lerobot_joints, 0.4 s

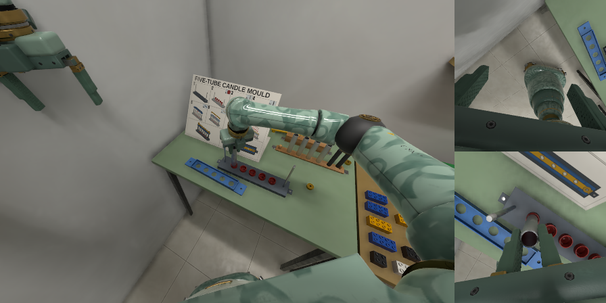R joints 79 29 -82 92 96 -101 87, 542 -131 930, 21 0 -98, 10 -99 2, 22. L joints 123 41 -97 80 155 -131 87, 523 273 1201, 0 1 -100, 0 -100 -1, 110. Torso joints 344. Base. Camera 142 -16 1379, 66 -14 -74, -21 -98 0
{"right_j1.pos": 79.3, "right_j2.pos": 29.5, "right_j3.pos": -81.9, "right_j4.pos": 91.8, "right_j5.pos": 96.0, "right_j6.pos": -101.4, "right_j7.pos": 87.1, "right_grip.pos": 20, "left_j1.pos": 123.0, "left_j2.pos": 41.3, "left_j3.pos": -97.1, "left_j4.pos": 79.7, "left_j5.pos": 155.1, "left_j6.pos": -130.9, "left_j7.pos": 87.0, "left_grip.pos": 100, "t1.pos": 343.8, "forward.pos": 0.0, "left.pos": 0.0, "turn_left.pos": 0.0}

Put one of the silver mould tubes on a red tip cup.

{"right_j1.pos": 77.0, "right_j2.pos": 29.0, "right_j3.pos": -82.2, "right_j4.pos": 90.2, "right_j5.pos": 93.0, "right_j6.pos": -98.9, "right_j7.pos": 85.3, "right_grip.pos": 12, "left_j1.pos": 122.8, "left_j2.pos": 41.1, "left_j3.pos": -97.1, "left_j4.pos": 79.3, "left_j5.pos": 155.0, "left_j6.pos": -130.9, "left_j7.pos": 86.8, "left_grip.pos": 100, "t1.pos": 343.7, "forward.pos": 0.0, "left.pos": 0.0, "turn_left.pos": 0.0}
